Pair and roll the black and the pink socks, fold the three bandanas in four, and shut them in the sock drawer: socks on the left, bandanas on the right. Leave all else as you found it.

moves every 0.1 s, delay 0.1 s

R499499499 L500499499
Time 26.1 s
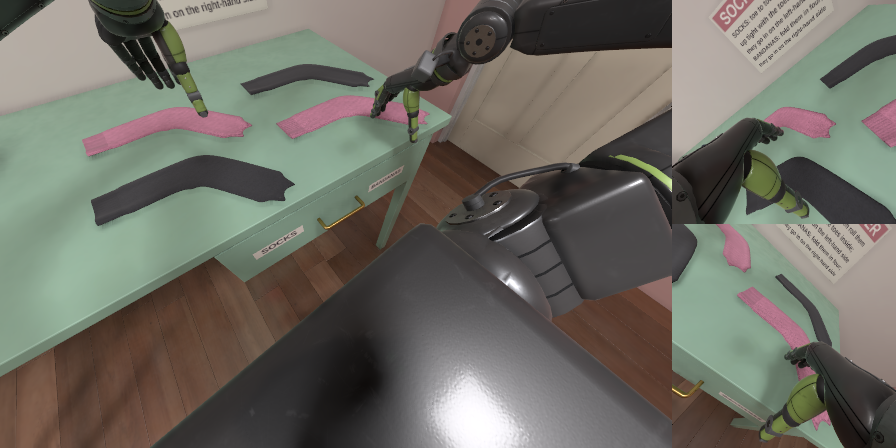C559 R535575366500600500437500578096t515488623i521606624m504606625r487607622l472604602e604505298 L441548346500600500564500423096t515512623i521394624m504394625r487393622l472396602e413519266 E460559

E509495
E533481
L499499499 E566461
E599443
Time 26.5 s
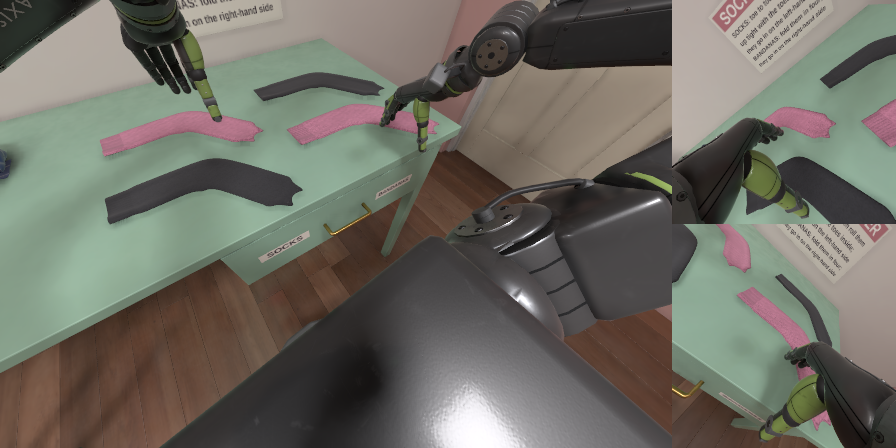C557 R545576362500600500443500582096t515488623i521606624m504606625r487607622l472604602e609506290 L450548349500600499558500418096t515512623i521394624m504394625r487393622l472396602e416520271 E465556

E621430
E629425
E620430
E597443
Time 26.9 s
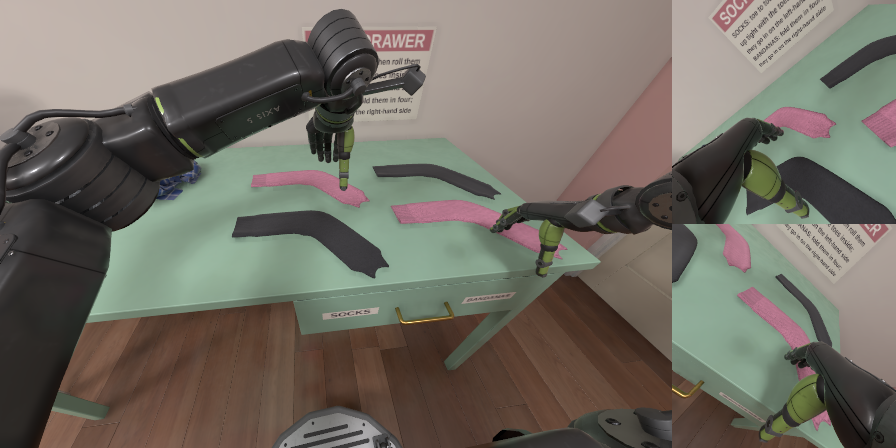C540 R601581320500600500490500600096t515488623i521606624m504606625r487607622l472604602e622511226 L512554355500600499511500401096t515512623i521394624m504394625r487393622l472396602e445525304 E494539

E562464
hold
hold
hold
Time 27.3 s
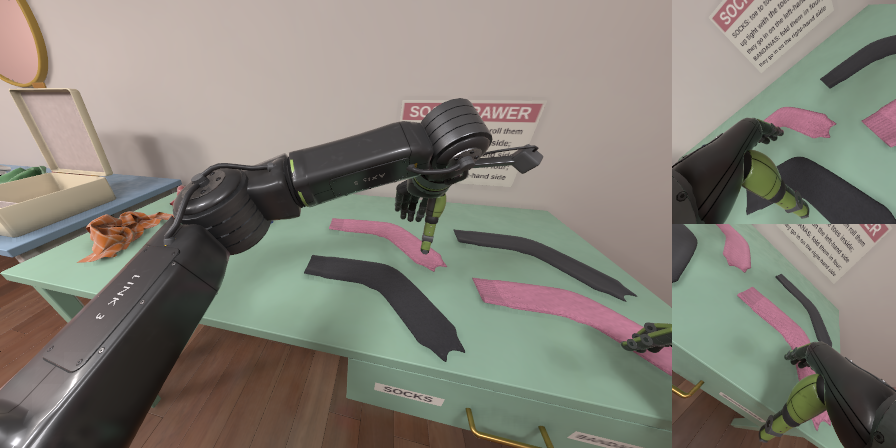C530 R622584288500600500518500598096t515488623i521606624m504606625r487607622l472604602e617514192 L546557346500600500483500401096t515512623i521394624m504394625r487393622l472396602e467529314 E510530

hold
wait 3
L499500500
hold
Re501495502 Le500497501
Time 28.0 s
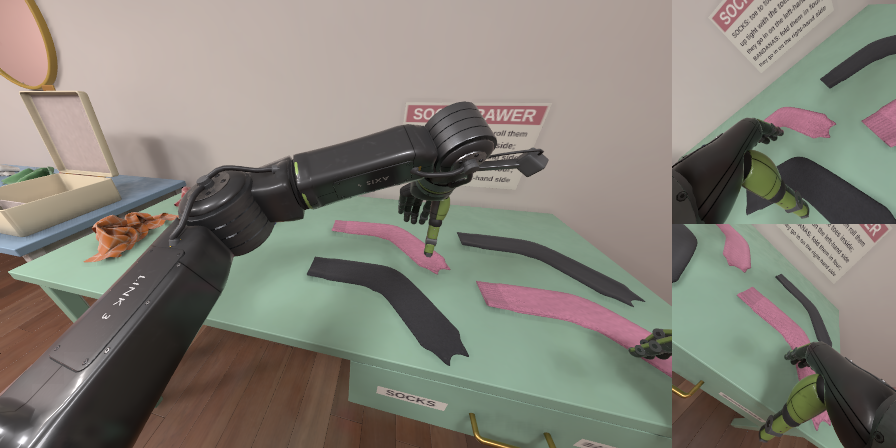C530 R623585287500600500518500598096t515488623i521606624m504606625r487607622l472604602e617515191 L547557346500600500483500402096t515512623i521394624m504394625r487393622l472396602e468529315 E510530

Re502491503 Le499495502
R499500500e503489504 Le499495503
Re503489504 Le499495503
Re503487505 L499500500e499493503
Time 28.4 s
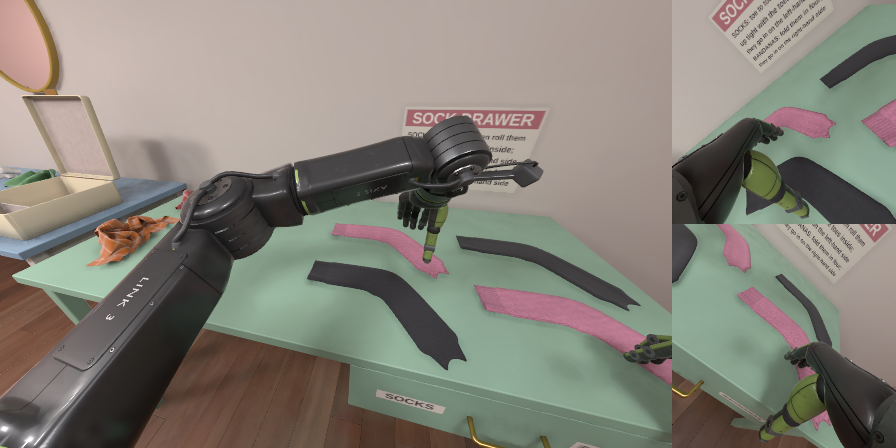C530 R623589287500600500518500598096t515488623i521606624m504606625r487607622l472604602e617515192 L547561345500600500483500402096t515512623i521394624m504394625r487393622l472396602e467532315 E510530

Re504486506 Le499492503
Re505485506 Le499492503
Re506485507 Le499491503
Re506485507 Le499490503
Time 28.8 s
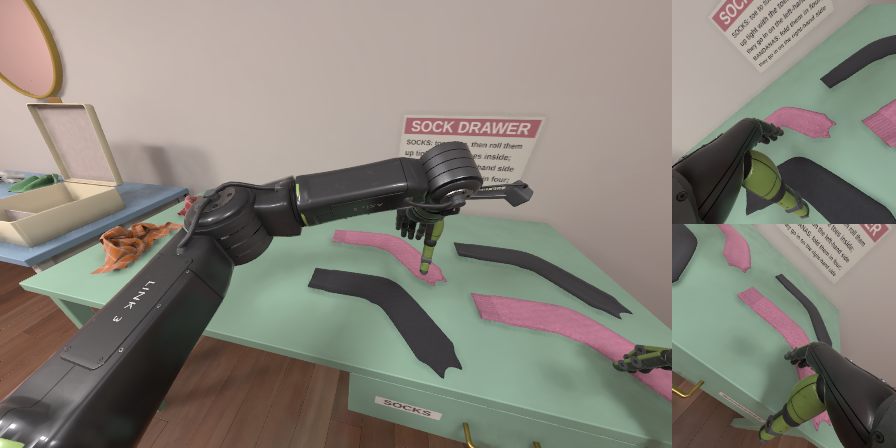C530 R623596287500600500518500598096t515488623i521606624m504606625r487607622l472604602e619516194 L547569345500600500483499402096t515512623i521394624m504394625r487393622l472396602e466535317 E510530

Re507487507 Le499491503
Re508490506 Le499491503
R499499499e508492505 Le499490502
Re508494504 Le500491502
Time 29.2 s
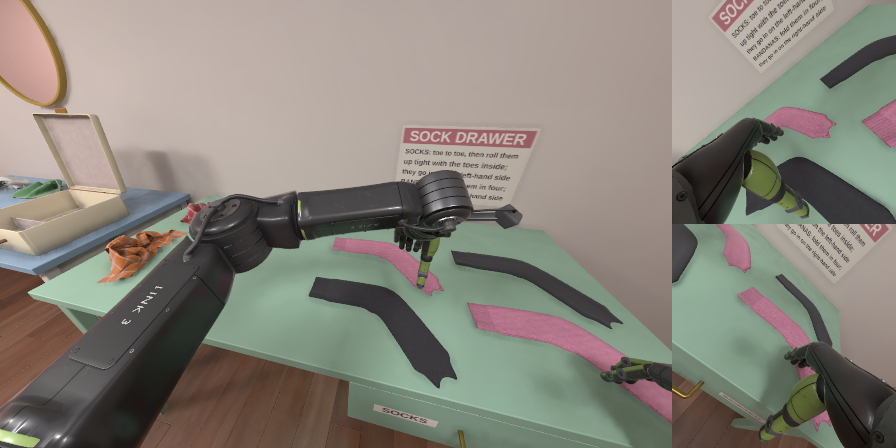C530 R623605287500600500518500598096t515488623i521606624m504606625r487607622l472604602e622520197 L547578345500600500483500402096t515512623i521394624m504394625r487393622l472396602e465540318 E510530

Re508495503 Le500491502
Re508496503 Le500491502
Re508497503 Le500490502
Re508496503 Le500490501
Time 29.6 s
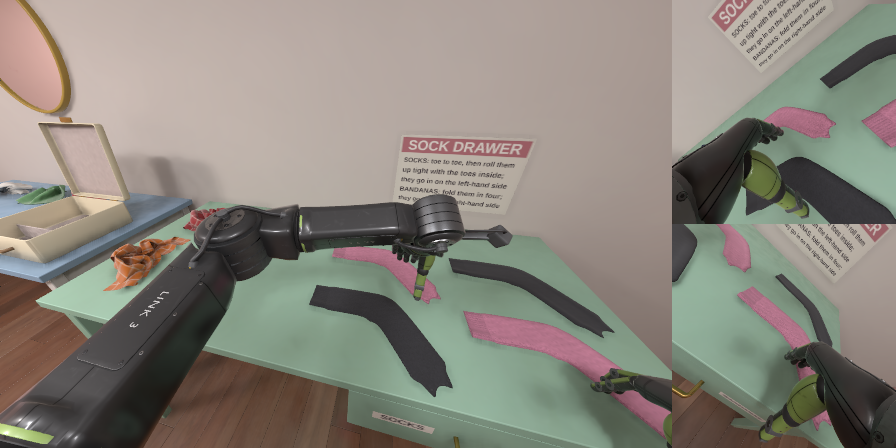C530 R623614287500600500518500598096t515488623i521606624m504606625r487607622l472604602e625526199 L547586345500600500483499402096t515512623i521394624m504394625r487393622l472396602e465545319 E510530

R498498499e507496503 Le501490501
Re506496503 Le501490501
Re505496503 Le501492501
Re504497503 L499498499e501494500
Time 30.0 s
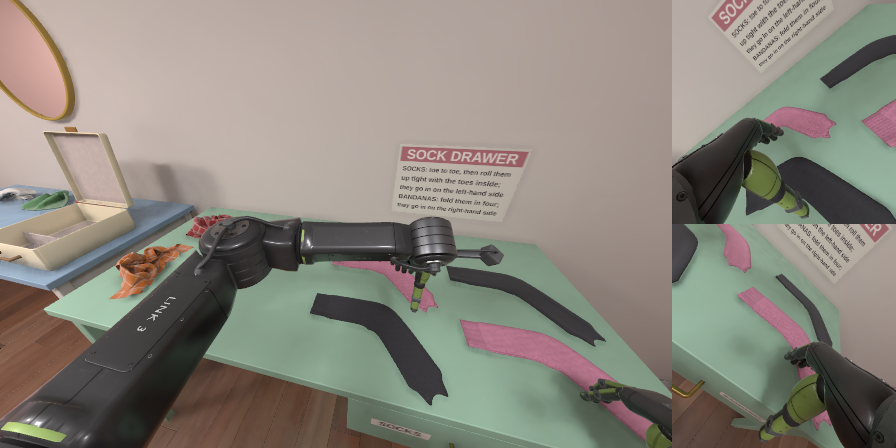C530 R622622287500600500518500598096t515488623i521606624m504606625r487607622l472604602e628533200 L547595345500600500483500402096t515512623i521394624m504394625r487393622l472396602e464549319 E510530

R499498499e503497502 Le501495500
Re502498502
R499498499
L498498499
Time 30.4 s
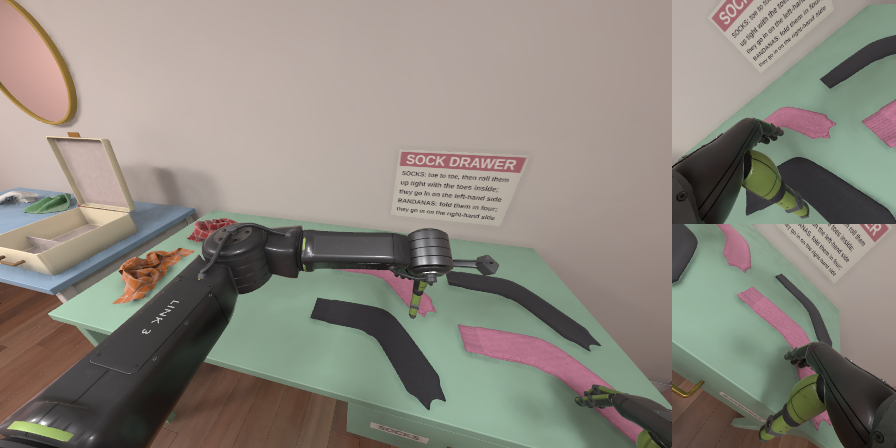C530 R623627287500600500518500598096t515488623i521606624m504606625r487607622l472604602e630536201 L547599345500600500483500402096t515512623i521394624m504394625r487393622l472396602e464551319 E510530

hold
hold
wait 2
B503495495
B508486485
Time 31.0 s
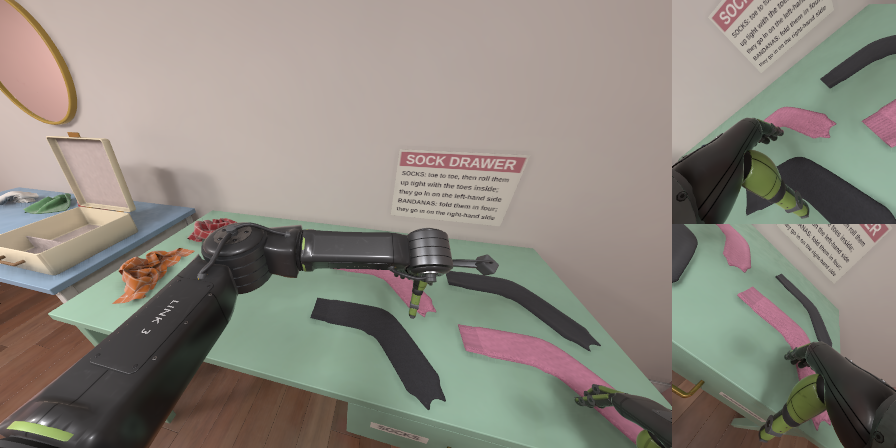C530 R623627287500600500518500598096t515488623i521606624m504606625r487607622l472604602e630536201 L546599345500600500483499402096t515512623i521394624m504394625r487393622l472396602e464551319 E510530

B514476475
B519466466
B524458458
B527452452
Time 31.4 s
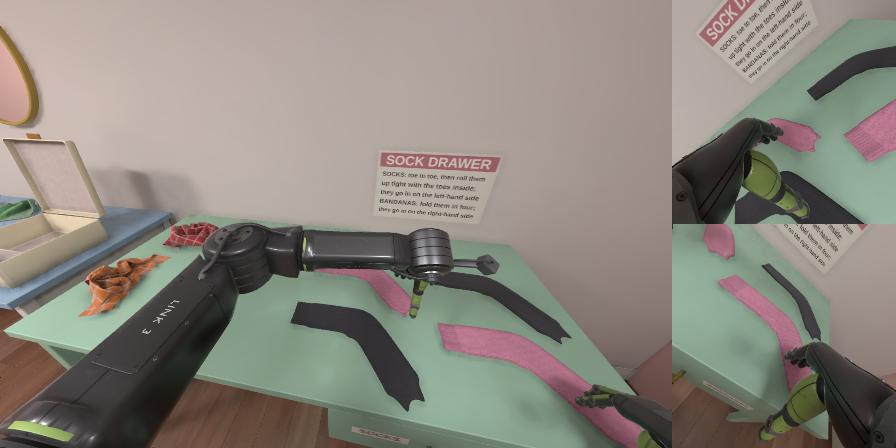C530 R624626287501600500518500598096t515488623i521606624m504606625r487607622l472604602e634536200 L547599345500600500483500402096t515512623i521394624m504394625r487393622l472396602e470551321 E510530

B528448448
B529445445
B529445445
B529447447
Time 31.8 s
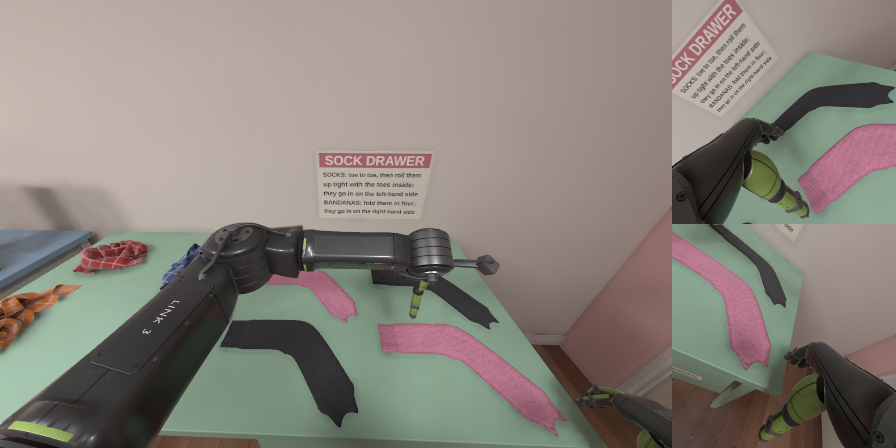C530 R623627287500600500518500598096t515488623i521606624m504606625r487607622l472604602e630536200 L547599345500600499483499402096t515512623i521394624m504394625r487393622l472396602e465551319 E510530

B527451450
B524456455
B520463463
B516472472
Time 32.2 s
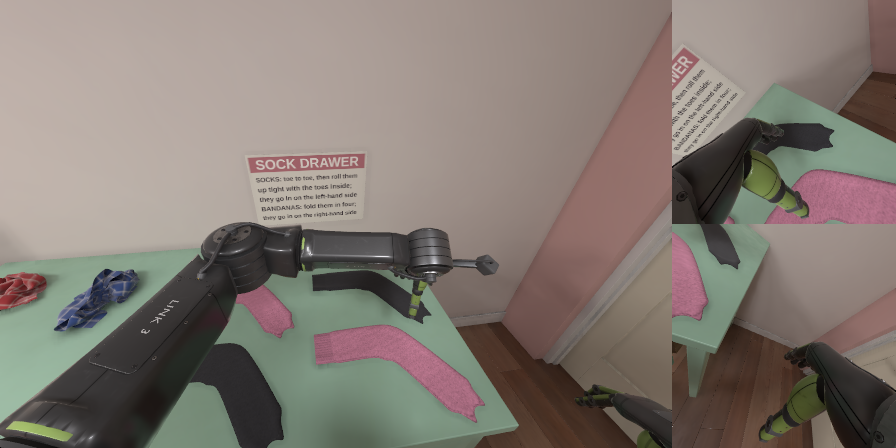C530 R622627286500600500518500598096t515488623i521606624m504606625r487607622l472604602e629535200 L546599345499600499483499402096t515512623i521394624m504394625r487393622l472396602e463551319 E510530

B510482481
B505492491
hold
hold
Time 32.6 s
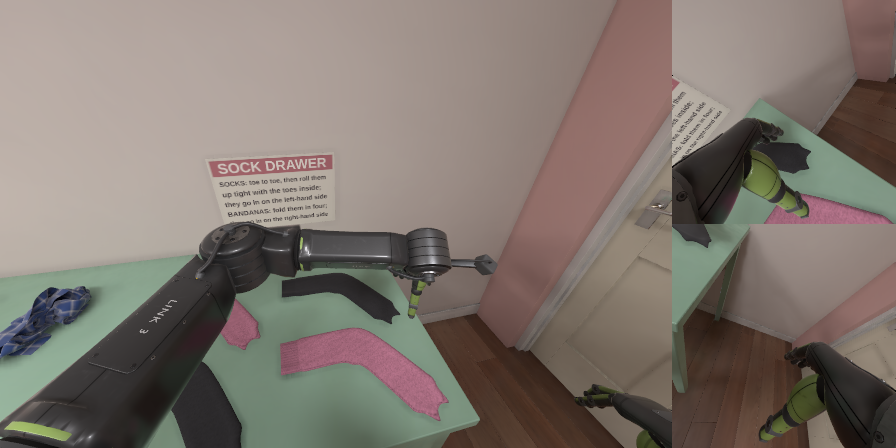C530 R621627287500600500518500598096t515488623i521606624m504606625r487607622l472604602e628535200 L545599345499600500483499402096t515512623i521394624m504394625r487393622l472396602e461551319 E510530

hold
hold
hold
hold
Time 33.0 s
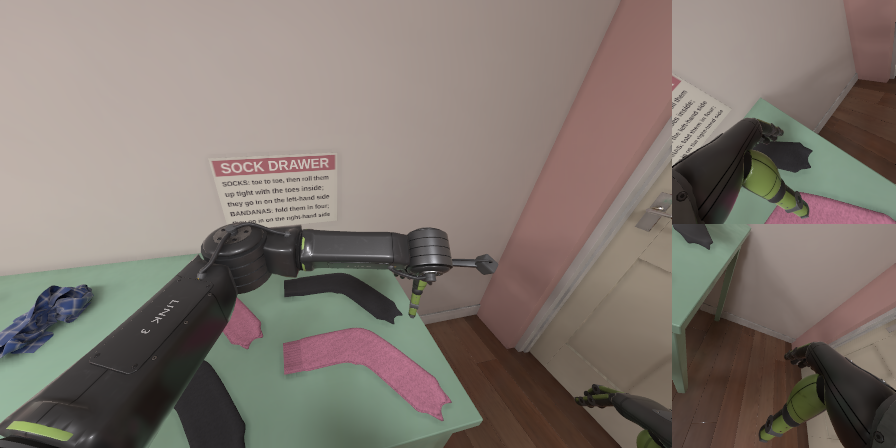C530 R623626287500600500518500598096t515488623i521606624m504606625r487607622l472604602e630536201 L547599345500600500483500402096t515512623i521394624m504394625r487393622l472396602e465551319 E510530

hold
hold
E496504
E482521
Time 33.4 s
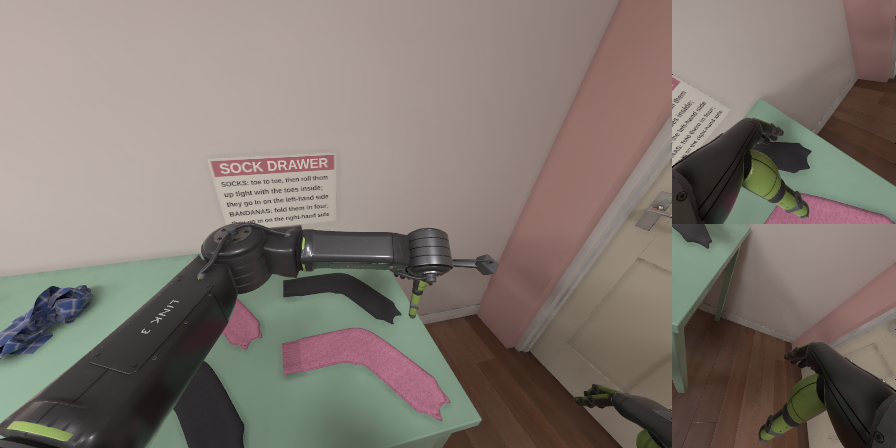C530 R622627287500600500518500598096t515488623i521606624m504606625r487607622l472604602e630536201 L546599345500600500483499402096t515512623i521394624m504394625r487393622l472396602e464551319 E510530

L500499499 E466541
E459550
R499499499 E468539
hold
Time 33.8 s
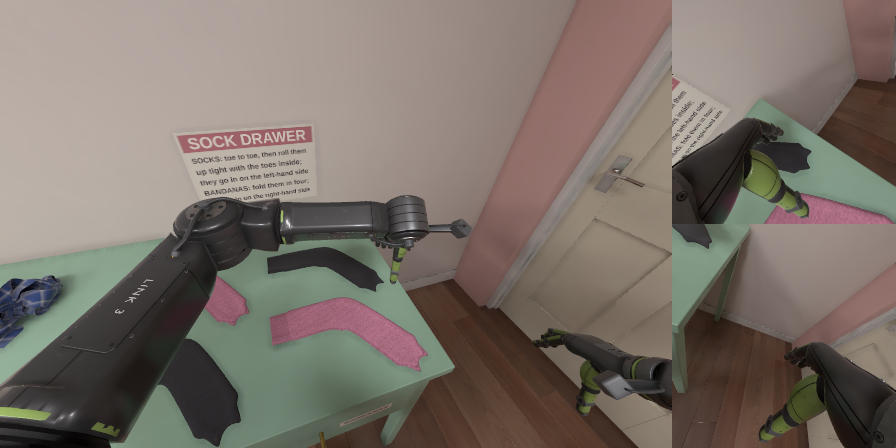C538 R615624301500600500507500600096t515488623i521606624m504606625r487607622l472604602e632533217 L533596351500600499494499400096t515512623i521394624m504394625r487393622l472396602e454548316 E504538

hold
hold
hold
hold
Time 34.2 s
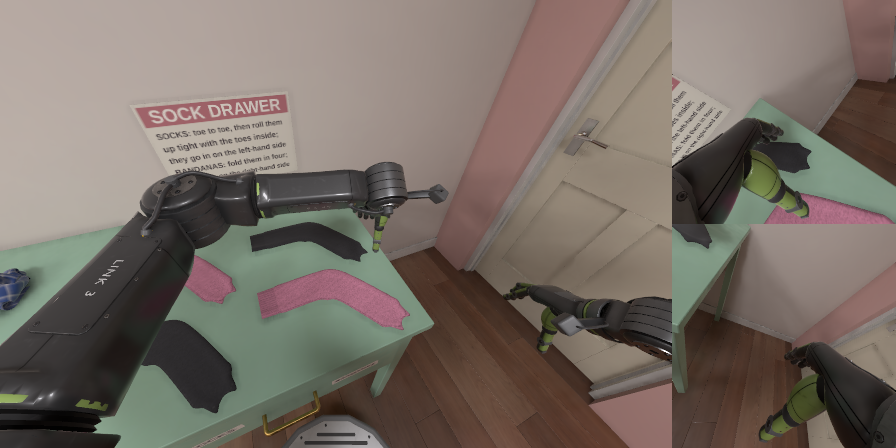C542 R611622309500600500501500600096t515488623i521606624m504606625r487607622l472604602e633531226 L526595354500600499500499400096t515512623i521394624m504394625r487393622l472396602e449546314 E500542

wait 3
L501501497498500498500
L503503495496500496500
L504505493494500495500e499503500
L506506490492500493500e498502500
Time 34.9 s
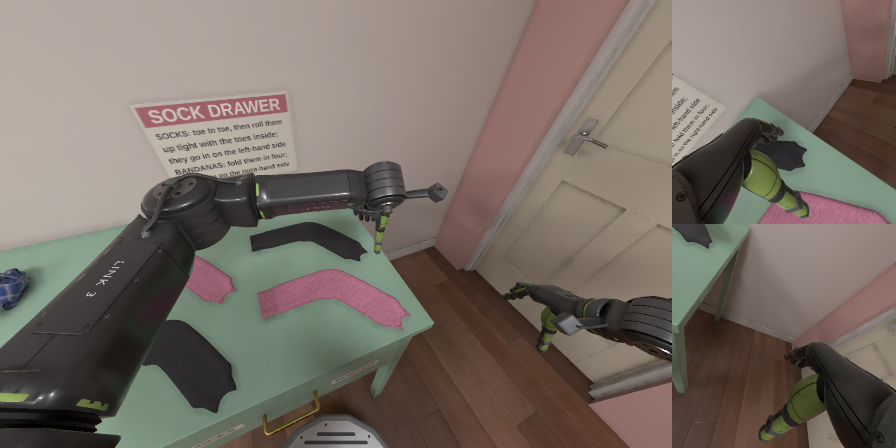C542 R611622309500600500501500600096t515488623i521606624m504606625r487607622l472604602e633531226 L527596352503600495500495400096t515512623i521394624m504394625r487393622l472396602e449547314 E500542

L509507487490500491500e498503500
L511508485488500489500e497505500
L513507484486499486500e495508501
L515505482484498484500e493509500
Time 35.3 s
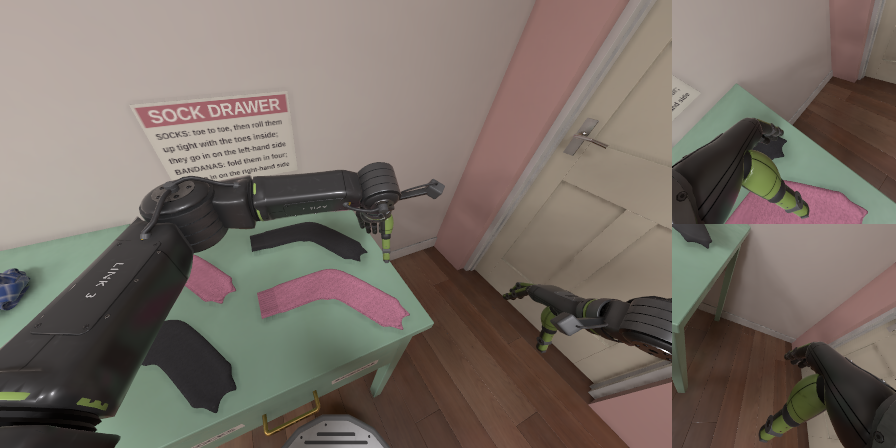C542 R611622309500600500501500600096t515488623i521606624m504606625r487607622l472604602e633531226 L532600346518596479498479402096t515512623i521394624m504394625r487393622l472396602e447549314 E500542

L517503479482498483500e495508500
L519499479481496481500e495508500
L520493480479494479500e491509499
L520488481477493477500e491511499
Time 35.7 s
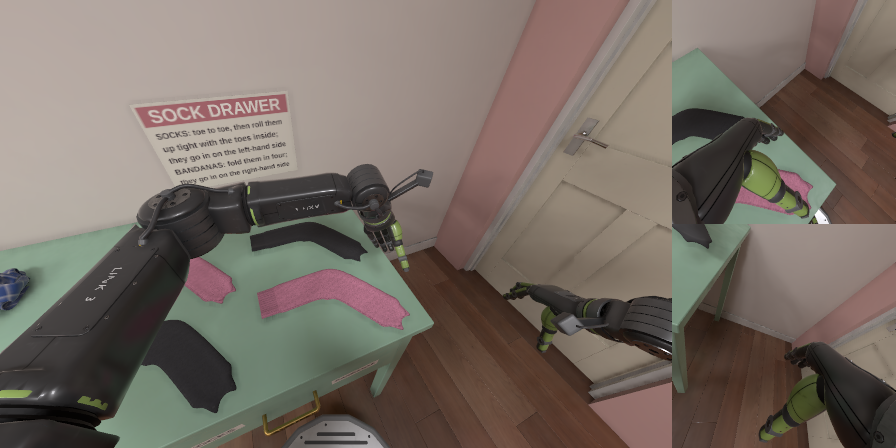C542 R611622309500600500501500600096t515488623i521606624m504606625r487607622l472604602e633531226 L540600338540582459494457410096t515512623i521394624m504394625r487393622l472396602e444552314 E500542

L520482484475491475500e492513499
L519477489474489474500e490515498
L516472496473487473500e490514498
L513466504471485473500e490515497
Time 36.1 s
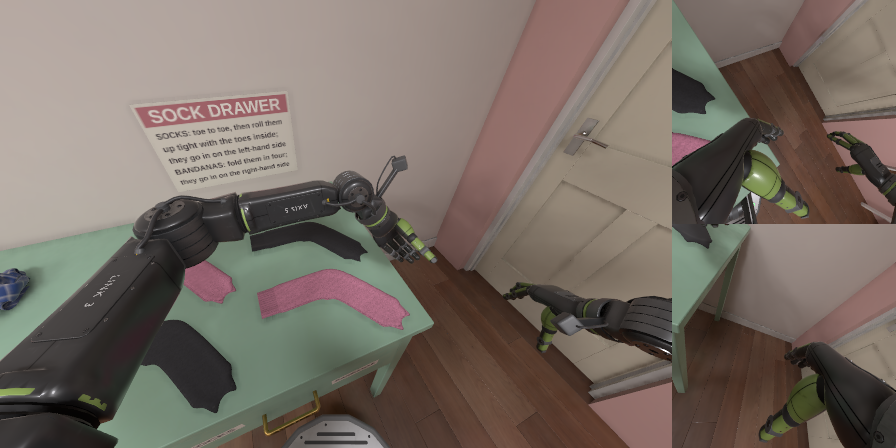C542 R611622309500600500501500600096t515488623i521606624m504606625r487607622l472604602e633531226 L552590330573536442483428433096t515512623i521394624m504394625r487393622l472396602e440557314 E500542

L510458511470484472500e492515497
L505453518470483471500e491516496
L498453527469481471500e491515496
L489456537467480471500e491517495
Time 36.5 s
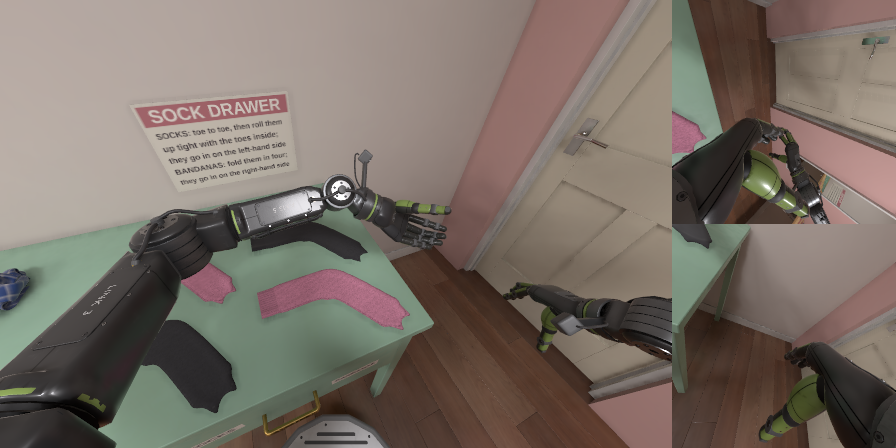C542 R611622309500600500501500600096t515488623i521606624m504606625r487607622l472604602e633531226 L556569338589477461462415463096t515512623i521394624m504394625r487393622l472396602e436564312 E500542

L480463546466478472500e491519494
L471472553465477473500e491517494
L463483558464477475500e491516494
L457496560462476476500e492517493
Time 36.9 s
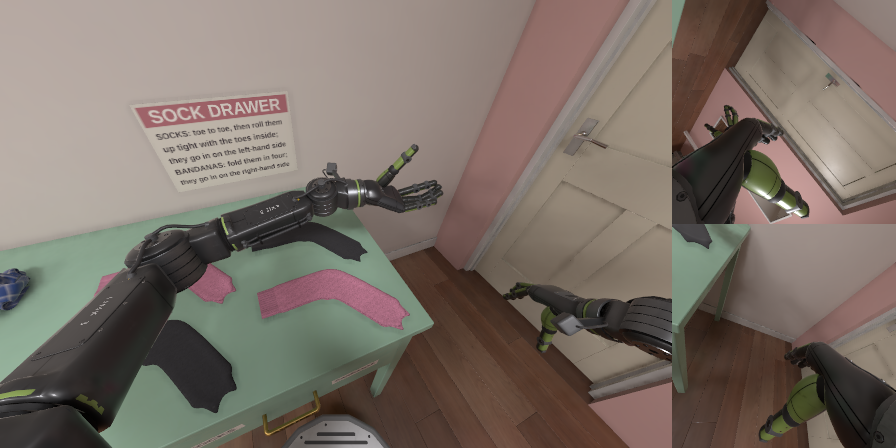C542 R611622309500600500501500600096t515488623i521606624m504606625r487607622l472604602e633531226 L547554362575435514436424489096t515512623i521394624m504394625r487393622l472396602e432571310 E500542

L452509558461476478500
L448522554460477480500
L446532548460478481500
L444536542461478482500e492514492
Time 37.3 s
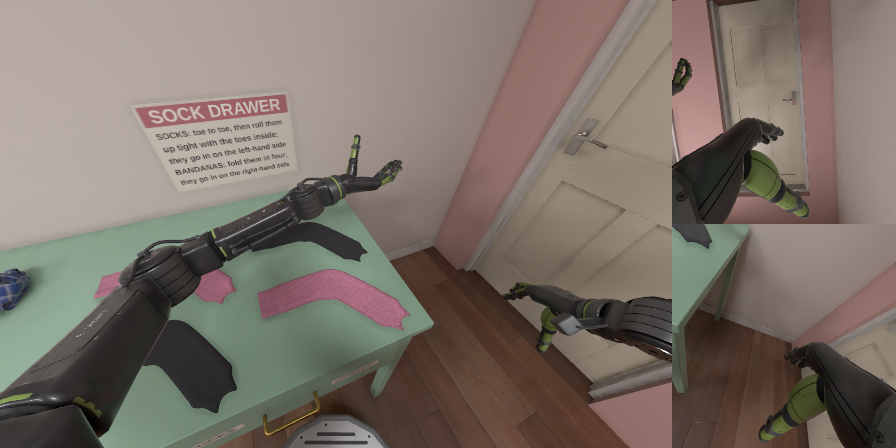C542 R611622309500600500501500600096t515488623i521606624m504606625r487607622l472604602e633531226 L527559386543440567418442502096t515512623i521394624m504394625r487393622l472396602e427577307 E500542

L445539534462479483500e494515492
L449544523462482484500e493512493
L454546513462485484500e493510493
L461547502462487485500e494509493
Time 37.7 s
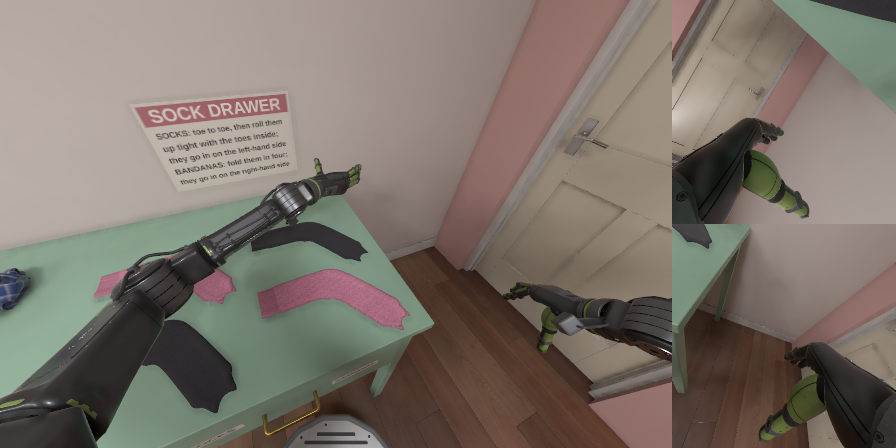C542 R611622309500600500501500600096t515488623i521606624m504606625r487607622l472604602e633531226 L500581404503492600405469501096t515512623i521394624m504394625r487393622l472396602e423582304 E500542

L467546493463489486500e494508493
L474543486465492486500e494508494
L480538480467495486500e494507494
L485532475468497487500e494506494
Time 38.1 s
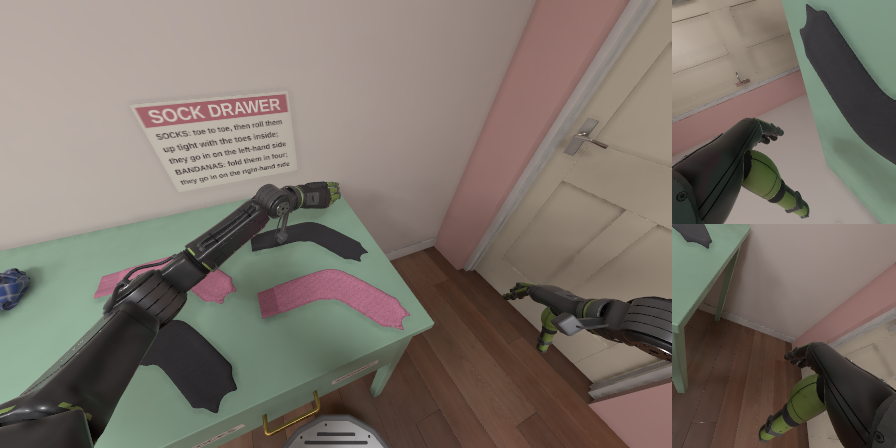C542 R611622309500600500501500600096t515488623i521606624m504606625r487607622l472604602e633531226 L487603400494546589401490498096t515512623i521394624m504394625r487393622l472396602e420586300 E500542

L479523477469495488500
L461513484470489491500
L447502489471485493500
L447497489473484494500
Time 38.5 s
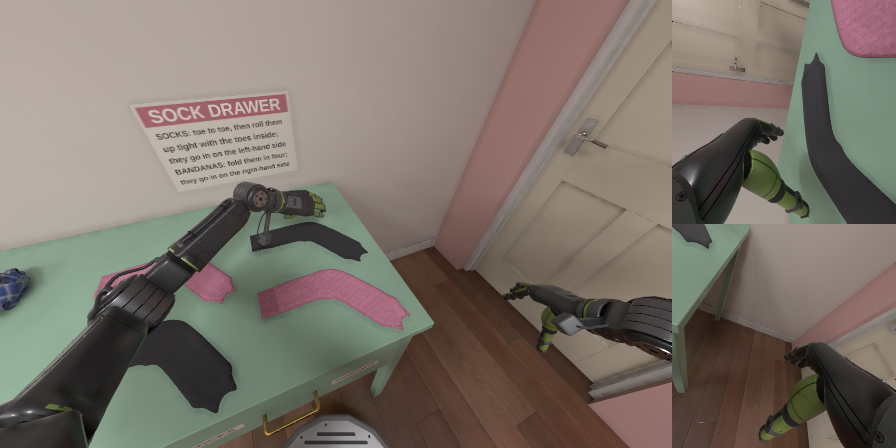C542 R611622309500600500501500600096t515488623i521606624m504606625r487607622l472604602e633531226 L477614391496578562401502490096t515512623i521394624m504394625r487393622l472396602e415586298 E500542

L453494486476485494500
L459491485479486494500
L465490485481488495500
L471489486483490495500
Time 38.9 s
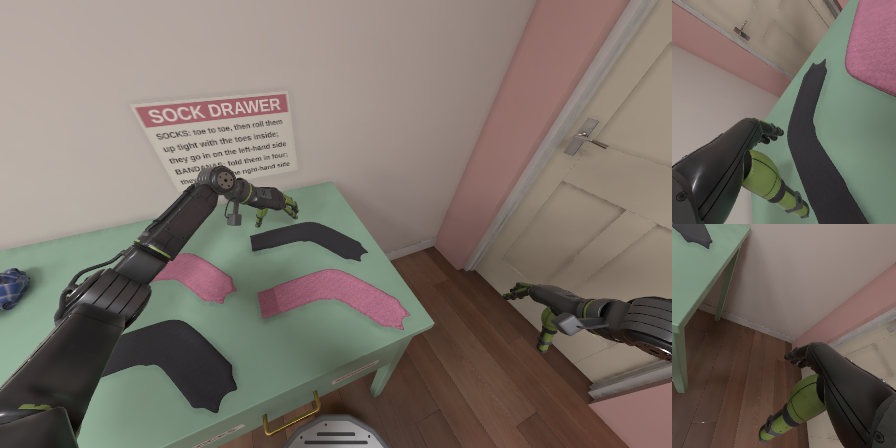C542 R611622309500600500501500600096t515488623i521606624m504606625r487607622l472604602e633531226 L454612383494597525407503464096t515512623i521394624m504394625r487393622l472396602e409581297 E500542

L476489487486492496500
L481490489489493496500
L485492491492495497500
L490494493494497498500
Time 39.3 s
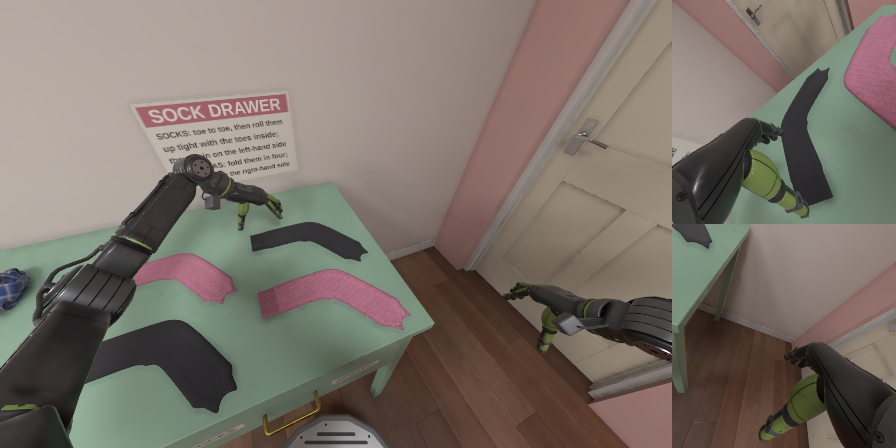C542 R611622309500600500501500600096t515488623i521606624m504606625r487607622l472604602e633531226 L445608378499600505412501453096t515512623i521394624m504394625r487393622l472396602e405577297 E500542

L494496496496498499500
L497498498
hold
hold
hold
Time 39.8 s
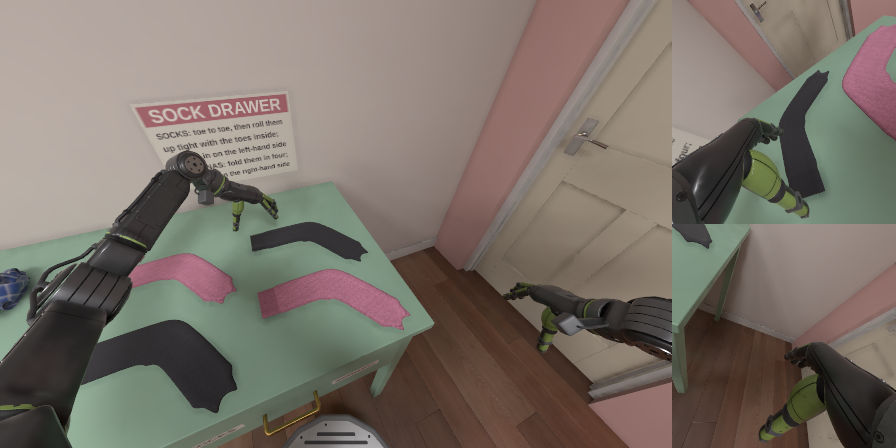C542 R611622309500600500501500600096t515488623i521606624m504606625r487607622l472604602e633531226 L443607376500600500413500451096t515512623i521394624m504394625r487393622l472396602e404576297 E500542

L499499499
hold
L498498498
Le497497499
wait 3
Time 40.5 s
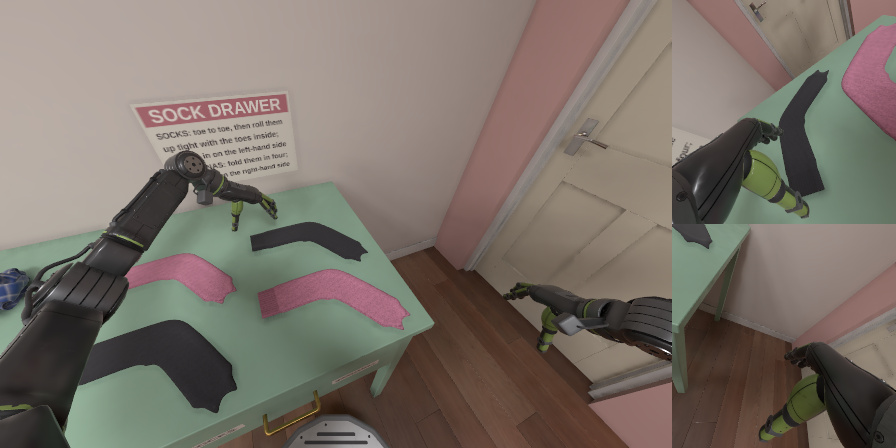C542 R611622309500600500501500600096t515488623i521606624m504606625r487607622l472604602e633531226 L443606376500600500413500451096t515512623i521394624m504394625r487393622l472396602e403575296 E500542

R493498503500498500500t500501500i500499500m500499500r500499500 L500500500t500499500i500501500m500501500r500501500
R486497508500496500500i500499500m500499500r500497500l500498501 L499501500i500501500m500501500r500503500l500502501
R476497514500493500500t500508502i500496501m500497500 L498502501t500492502i500504501m500503500
R467496519500491500500t500504501m500495500r500496500l500497502 L498504501500501500500t500496501i500504501m500505500r500504500l500503502
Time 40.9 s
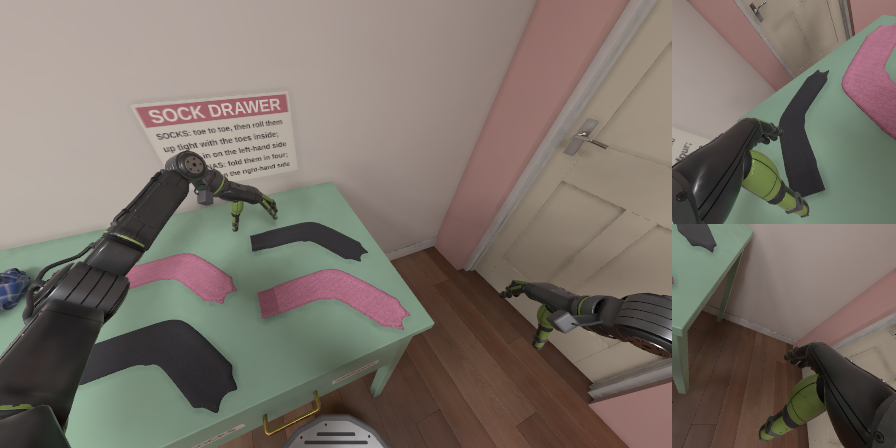C542 R608622311500600500498500600096t515489623i521604624m504606625r487605622l472604602e634533227 L443607376500600500413500451096t515511623i521396624m504394625r488394622l472396602e403575297 E500542

R463495521500490500500i500497501 L498504501500502500500i500503501
R463495522500489500500t500502500i500496500m500495500r500496500 L498504501t500498500i500504500m500505500r500504500
R464495522501489500500t500506501i500496501m500499500l500498501 L498504502500501500500t500494501i500504501m500501500r500503500l500503501
R464494522501490500500t500504500i500496500m500496500r500496500l500497501 L498504502500501500500t500496500i500504500m500504500r500504500l500503501
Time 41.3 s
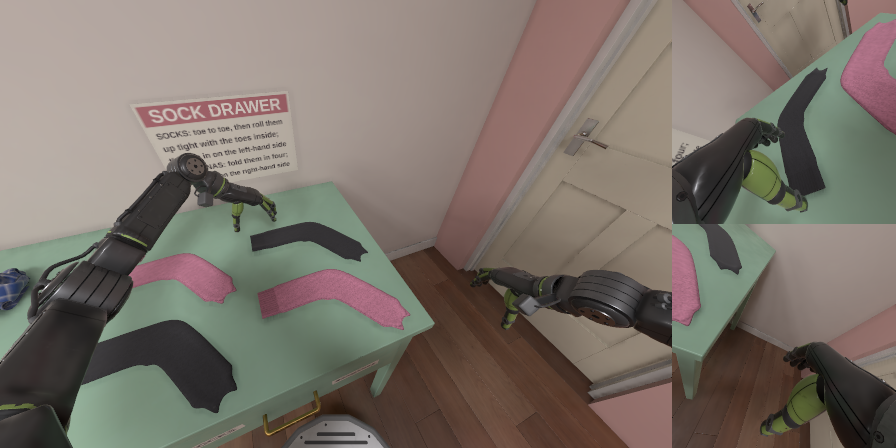C542 R594621320500600500483501599092t515494624i521600625m504601625r488601622l472601604e636547236 L442609377500600500412500453092t515506624i521400625m504399625r488399622l472399604e404575297 E500542

R464494522501490500500t500509501i500496501r500497500l500497502 L498504501t500491501i500504501r500503500l500503501
R463495522500489500500t500502499i500497499m500495500r500496500l500499500 L499504501501502500500t500498499i500503499m500505500r500505500l500503502
R463495522500489500500t500504500i500499500m500498500r500497500l500497501 L498504501t500496500i500502500m500502500
R464495522501490500500t500512500i500494500m500496500r500495500l500496502 L498503502500501500500t500487500i500507500m500504500r500505500l500504502
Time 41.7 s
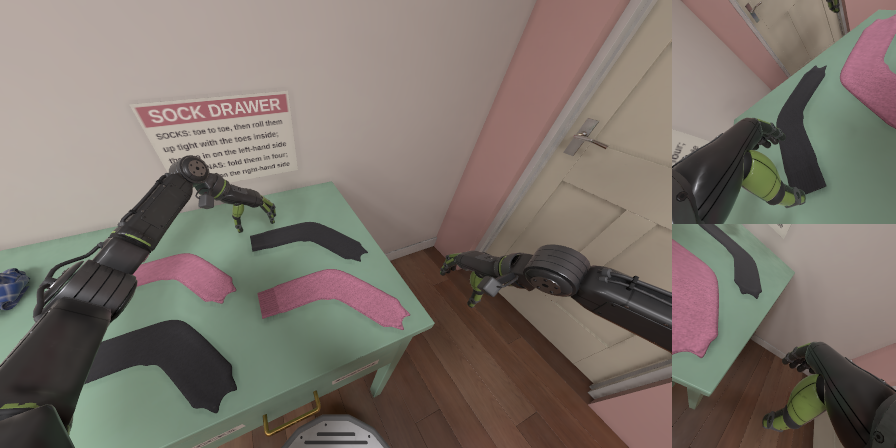C542 R578619331500600500468500595079t515502625i521595626m504597625r488597622l472598606e633565248 L442611378500600500411500455079t515498625i521405626m504404625r488403622l472403606e406576298 E500542

R464495521501490500500t500502500i500499500m500499500 L498504502500501500500t500498500i500501500m500501500r500503500
R464495521500490500500t500510500i500494500m500496500r500495500l501496502 L498504501500501500500t500490500i500505500m500504500r500504500l501504501
R464495522500489500500t500496499i500498499m500496500r500497500l501498501 L498504501500501500500t500505499i500501499m500504500l501502501
R464495522501489500500t500504500i500498500m500498500r500496500l501496501 L499504501500502500500t500495500i500502500m500502500r500504500l500503501
